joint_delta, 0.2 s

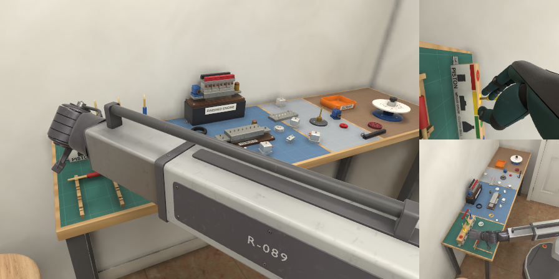R joints -44 88 142 -53 -42 13, 688 447 97, 62 -37 -70, 67 71 22, 20, tips 15 30 122, 23 65 123, 7 65 123, -8 32 78, -18 32 70. Torso joints 522. Base. Camera -29 282 475, 86 -18 -48, -18 -98 4

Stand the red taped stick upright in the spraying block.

R506509496563483526499t500500500i500500500m500500500r500499499l500500500 B500500500
